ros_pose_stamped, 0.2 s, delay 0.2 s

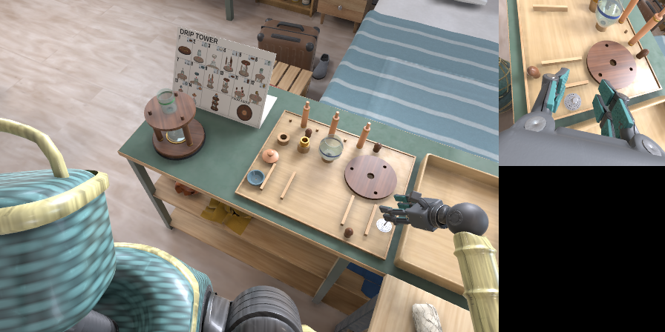R 463 -623 126, 51 39 -77, 60 -80 0, 54. Camera 0 -215 1065, 54 3 -84, 3 -100 -2
pose: {position: {x: 0.4633, y: -0.6234, z: 0.1259}, orientation: {x: -0.891, y: -0.298, z: -0.324, w: 0.108}}
gripper: {position: 0.0538}

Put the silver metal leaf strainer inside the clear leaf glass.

pose: {position: {x: 0.4623, y: -0.6231, z: 0.1114}, orientation: {x: -0.891, y: -0.298, z: -0.324, w: 0.108}}
